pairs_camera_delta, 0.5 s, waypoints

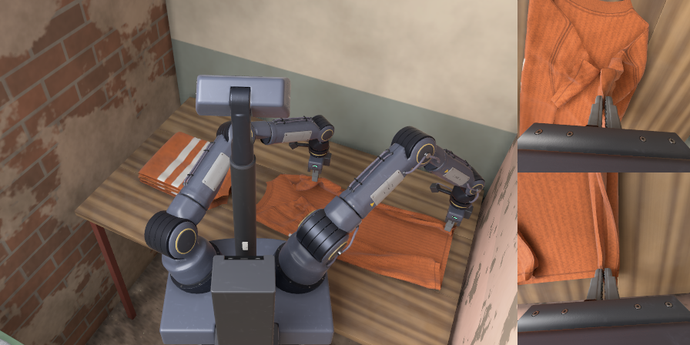R 645 183 1627, 0 71 71, 45 -63 63, 3. L 202 16 1705, 0 71 71, 26 -68 68, 4. Base. Camera 1340, 0 -70 -71

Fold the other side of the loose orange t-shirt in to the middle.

R: position x=-5 y=+7 z=-4 rotation rx=+4.2 ry=+1.6 rz=-1.6 grip=-3 | L: position x=-14 y=+26 z=-9 rotation rx=+4.3 ry=-2.6 rz=-5.8 grip=-4 | base forward=+0 left=+0 turn_left=+0.0
